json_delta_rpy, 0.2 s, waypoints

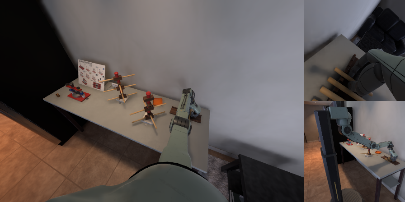R 782 -82 28, 0 14 -99, -1 -99 -14, 9, tips 19 38 149, 31 66 150, 8 66 150, -13 49 79. Base. Head 23 46. Camera 104 32 798, 64 27 -72, 39 -92 0

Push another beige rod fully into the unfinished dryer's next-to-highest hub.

{"arm": {"position": {"x": 0.0, "y": 0.1, "z": 2.8}, "grip": 0.00, "thumb": {"thumb_x": 1.0, "thumb_y": 11.9, "thumb_z": -3.5}, "index": {"index_x": -1.1, "index_y": -4.5, "index_z": -1.7}, "middle": {"middle_x": -1.0, "middle_y": -4.5, "middle_z": -2.8}, "ring": {"ring_x": 0.0, "ring_y": 0.0, "ring_z": -3.5}}, "base": {"forward": 0.0, "left": -0.8, "turn_left": 0.0}}
